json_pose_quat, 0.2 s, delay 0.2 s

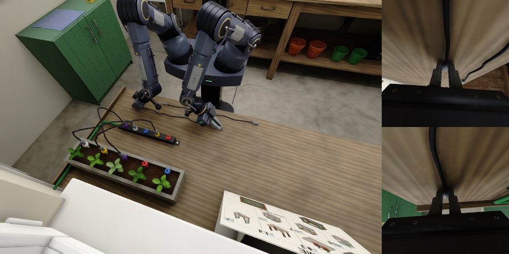R 410 -300 16, -1 -67 -74, 100 -1 0, 11. L 417 177 16, 2 67 -74, -100 4 0, 12. Base. Camera 913 250 776, -50 -22 -84, -32 94 -6
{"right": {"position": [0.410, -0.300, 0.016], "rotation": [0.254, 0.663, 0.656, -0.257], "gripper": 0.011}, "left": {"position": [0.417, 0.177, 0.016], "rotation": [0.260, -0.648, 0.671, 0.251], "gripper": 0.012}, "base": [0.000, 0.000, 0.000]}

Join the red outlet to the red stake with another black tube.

{"right": {"position": [0.416, -0.286, 0.055], "rotation": [0.240, 0.690, 0.645, -0.222], "gripper": 0.000}, "left": {"position": [0.430, 0.163, 0.057], "rotation": [0.237, -0.668, 0.670, 0.219], "gripper": 0.000}}
